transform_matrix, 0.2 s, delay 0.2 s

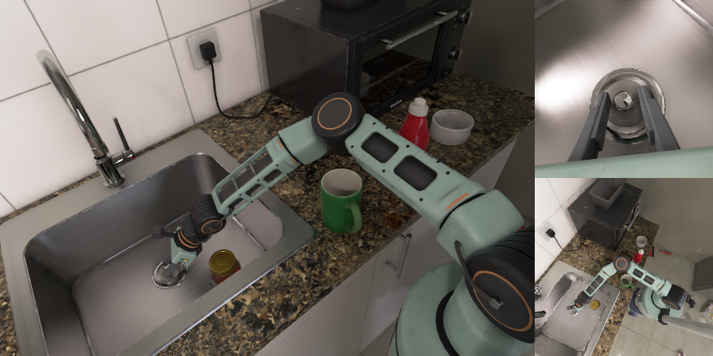R 672 341 16, 32 61 -73, 89 -46 0, 33. Camera 48 394 801, 60 -41 -68, -65 -75 -11
matrix: 0.339 0.886 0.317 0.672 0.647 -0.464 0.605 0.341 0.683 -0.001 -0.730 0.016; gripper: 0.033

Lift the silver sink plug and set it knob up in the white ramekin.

matrix: 0.338 0.886 0.319 0.671 0.646 -0.464 0.605 0.342 0.684 0.001 -0.729 0.017; gripper: 0.000
